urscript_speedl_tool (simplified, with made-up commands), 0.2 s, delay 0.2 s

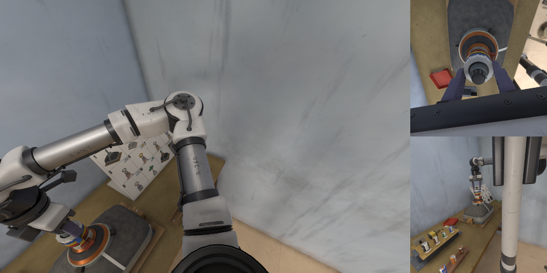R -364 444 135, 0 100 0, 99 0 -16, 49. Base. Head 13 41. Camera 728, 0 66 75, 100 0 0

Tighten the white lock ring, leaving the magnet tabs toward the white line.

speedl(in_tool([0.000, 0.000, 0.000, 0.00, 0.00, 0.10]), a=5)
rq_move(106)
set_base([0.000, 0.000, 0.00])
set_head([0.00, 0.00])
